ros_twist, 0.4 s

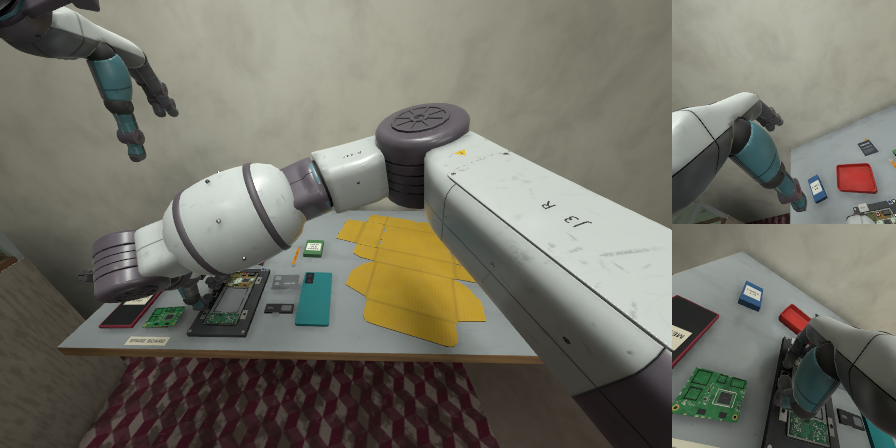R 681 229 815, 6 -2 -100, 96 -28 7, 5, tips 24 40 134, 26 76 136, 9 54 87. L 731 247 1190, 35 2 -94, -94 0 -35, 119, tips 22 14 152, 30 -130 154, 6 -130 154. Base. Camera 267 -13 1251, 84 -12 -52, -14 -99 0

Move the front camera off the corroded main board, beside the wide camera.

right_twist: {linear: {x: 0.002, y: -0.002, z: 0.015}, angular: {x: 0.00, y: 0.00, z: 0.00}}
right_gripper: {position: 0.005}
right_thumb: {thumb_x: 0.000, thumb_y: 0.003, thumb_z: 0.000}
right_index: {index_x: 0.000, index_y: 0.000, index_z: 0.000}
right_middle: {middle_x: 0.000, middle_y: -0.001, middle_z: 0.007}
left_twist: {linear: {x: 0.000, y: 0.000, z: 0.000}, angular: {x: 0.00, y: 0.00, z: 0.00}}
left_gripper: {position: 0.119}
left_thumb: {thumb_x: 0.000, thumb_y: 0.000, thumb_z: 0.000}
left_index: {index_x: 0.000, index_y: 0.000, index_z: 0.000}
left_middle: {middle_x: 0.000, middle_y: 0.000, middle_z: 0.000}
cmd_vel: {linear: {x: 0.000, y: 0.000}, angular: {z: 0.000}}
